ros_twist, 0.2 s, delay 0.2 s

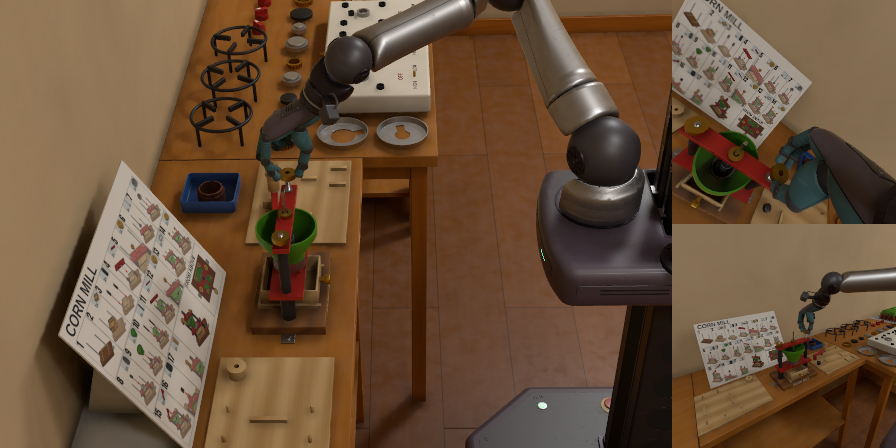R 586 -45 229, 0 0 -100, 100 0 0, 22, tips 15 28 124, 24 65 125, 7 64 125, -10 43 56, -22 42 51. Base. Camera 390 1398 1279, 6 -78 -63, -100 -4 -5

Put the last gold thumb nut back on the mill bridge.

twist: {linear: {x: 0.000, y: 0.001, z: -0.025}, angular: {x: 0.00, y: 0.00, z: 0.00}}
gripper: {position: 0.007}
thumb: {thumb_x: 0.000, thumb_y: 0.000, thumb_z: 0.000}
index: {index_x: 0.000, index_y: 0.000, index_z: 0.000}
middle: {middle_x: 0.000, middle_y: 0.000, middle_z: 0.000}
ring: {ring_x: 0.000, ring_y: 0.000, ring_z: 0.000}
little: {little_x: 0.000, little_y: 0.000, little_z: 0.000}
cmd_vel: {linear: {x: 0.000, y: 0.000}, angular: {z: 0.00}}
